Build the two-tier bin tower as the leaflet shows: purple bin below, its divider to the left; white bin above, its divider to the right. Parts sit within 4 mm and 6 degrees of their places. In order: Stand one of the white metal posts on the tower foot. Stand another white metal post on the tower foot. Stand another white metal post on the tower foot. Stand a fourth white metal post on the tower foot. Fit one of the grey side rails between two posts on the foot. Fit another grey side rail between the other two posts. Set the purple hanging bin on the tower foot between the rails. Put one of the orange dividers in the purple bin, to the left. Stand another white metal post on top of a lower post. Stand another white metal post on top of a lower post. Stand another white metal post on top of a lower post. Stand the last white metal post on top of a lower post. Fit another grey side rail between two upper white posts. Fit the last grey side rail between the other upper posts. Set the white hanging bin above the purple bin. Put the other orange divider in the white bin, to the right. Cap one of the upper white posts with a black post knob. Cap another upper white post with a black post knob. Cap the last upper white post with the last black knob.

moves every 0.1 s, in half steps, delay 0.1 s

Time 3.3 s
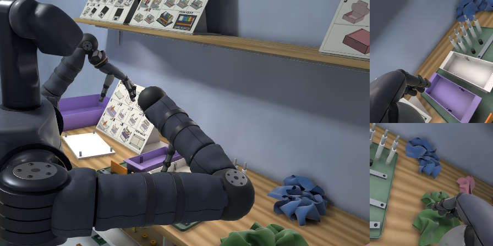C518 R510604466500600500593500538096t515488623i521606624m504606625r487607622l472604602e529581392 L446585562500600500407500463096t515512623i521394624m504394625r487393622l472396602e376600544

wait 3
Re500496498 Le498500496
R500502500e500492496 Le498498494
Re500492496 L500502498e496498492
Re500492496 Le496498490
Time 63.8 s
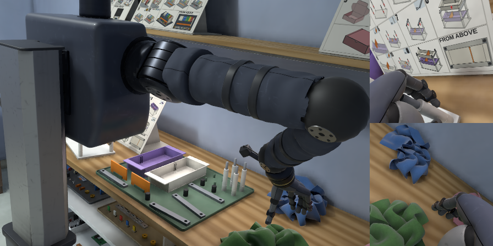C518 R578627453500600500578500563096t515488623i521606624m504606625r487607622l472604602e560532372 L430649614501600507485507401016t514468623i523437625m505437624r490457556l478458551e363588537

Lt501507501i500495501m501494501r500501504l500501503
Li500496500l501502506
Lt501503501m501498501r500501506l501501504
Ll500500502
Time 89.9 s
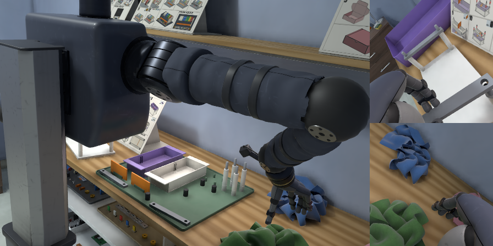C518 R578627453500600500578500563096t515488623i521606624m504606625r487607622l472604602e560532372 L411628602500600504553503416016t515467623i523437625m506437625r490458556l478458551e363593527

L500506502
L500506500
hold
hold
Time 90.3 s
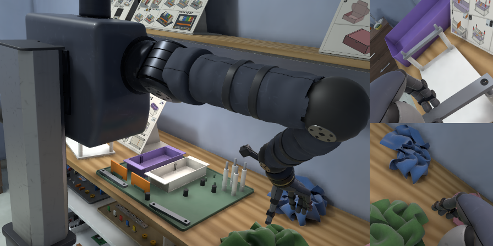C518 R578627453500600500578500563096t515488623i521606624m504606625r487607622l472604602e560532372 L411629602500600504553503416016t515467623i523437625m506437625r490458556l478458551e363594527

hold
L500502500
L500504500498500502500
L500506500
L500508502
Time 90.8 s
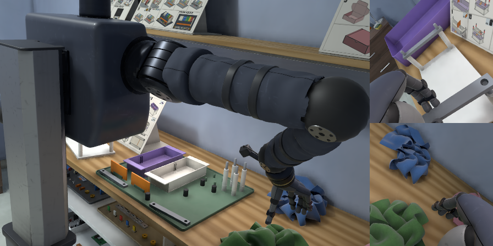C518 R578627453500600500578500563096t515488623i521606624m504606625r487607622l472604602e560532372 L411630602499600503553503416016t515467623i523437625m506437625r490458556l478458551e364594527

L500512500
L500512500
L500512500
L500510500
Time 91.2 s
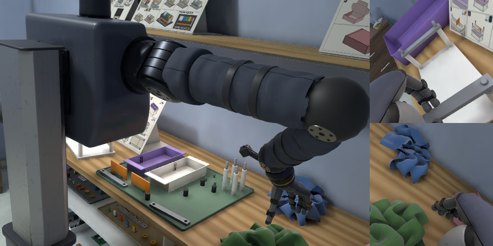C518 R578627453500600500578500563096t515488623i521606624m504606625r487607622l472604602e560532372 L411632603499600503553503416016t515467623i523437625m506437625r490458556l478458551e364594526

L500510500
L500512500
L500512500
L500510498t502488497m500507497r500499499
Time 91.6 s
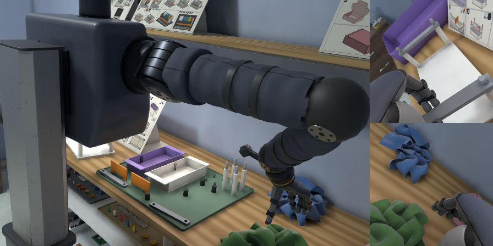C518 R578627453500600500578500563096t515488623i521606624m504606625r487607622l472604602e560532372 L411635603499600503553503416016t515467623i523437625m506437625r490458556l478458551e365595526

L500510498
L500510500
hold
hold
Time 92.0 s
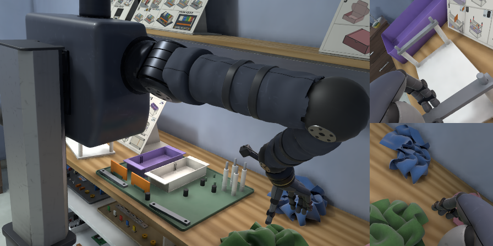C518 R578627453500600500578500563096t515488623i521606624m504606625r487607622l472604602e560532372 L411636603499600503553503415015t516467624i523437625m506437624r490457556l478458551e365595525

Lt501487496i500508498
hold
L500500502500500500500
hold
hold
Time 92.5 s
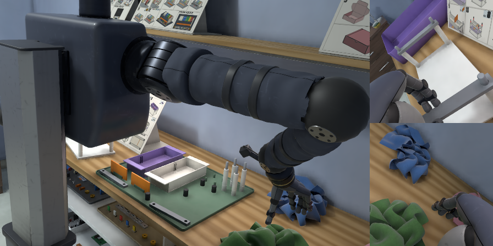C518 R578627453500600500578500563096t515488623i521606624m504606625r487607622l472604602e560532372 L411636603499600504553503416015t516468624i524438625m506437624r490457556l478458551e365595525

L500502500
hold
L500500500
hold
hold
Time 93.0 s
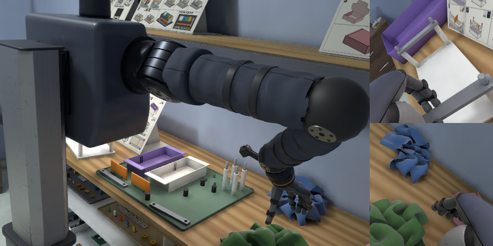C518 R578627453500600500578500563096t515488623i521606624m504606625r487607622l472604602e560532372 L411636603499600503553503416015t516468624i524438625m506437624r490457556l478458551e365595525

hold
Lt501488496i499506498m499506498
L500504500t501495499i499503499m500502499
L498506498t500501500i500499500m500499500
L498506498t500502500i500498500m500498500
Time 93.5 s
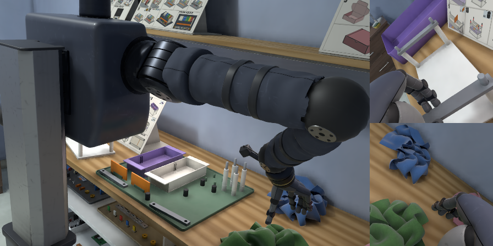C518 R578627453500600500578500563096t515488623i521606624m504606625r487607622l472604602e560532372 L411636603499600504553503415017t516469624i524437625m506437624r490457556l478458551e365595525

Lt500503500i500497500m500497500
Lt500504500i500496500m500496500
Lt500505500i500495500m500496500r500502504l501502502
Lt500505500l501502503
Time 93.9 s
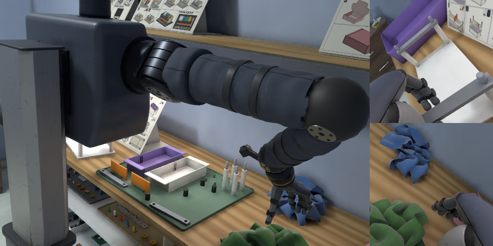C518 R578627453500600500578500563096t515488623i521606624m504606625r487607622l472604602e560532372 L411637603499600503553503415026t516473624i524432625m506432624r490458556l478459552e365595525

Lm500498501r500502507l501502504
Lt499502501m500498501l500501505
Lr500500504
Lr500500502l500500503
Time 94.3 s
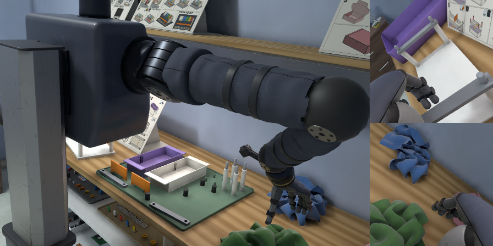C518 R578627453500600500578500563096t515488623i521606624m504606625r487607622l472604602e560532372 L411637603499600503553503415032t515477625i524430625m506430625r490460563l479461557e365595525

L500498500r500500502
L502476500500498500500r500500502l500500502
L508450498
L538456494498494500500
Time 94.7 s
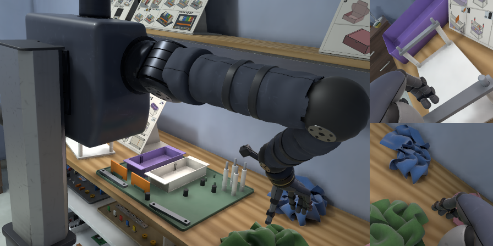C518 R578627453500600500578500563096t515488623i521606624m504606625r487607622l472604602e560532372 L412631602499600503554503416032t515477625i524430625m506430625r490459566l478461560e365595526

L576482487498490500500
L600504485498490500500
L604514485498490500500e588532529
L604518483498488500500e592528523
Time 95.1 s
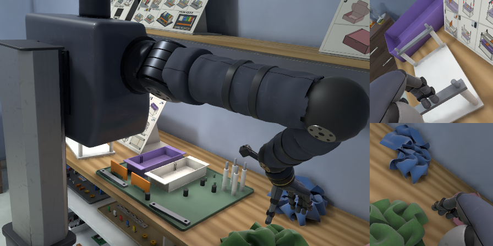C518 R579627453500600500578500563096t515488623i521606624m504606625r487607622l472604602e560532372 L431630599499600502560502420032t515477625i524430625m506430625r490459566l478461560e381602533

L602520483500488498500e596526515
L602520483500490498500e598522509
L604520481498490500500e598516507
L604518481498490500500
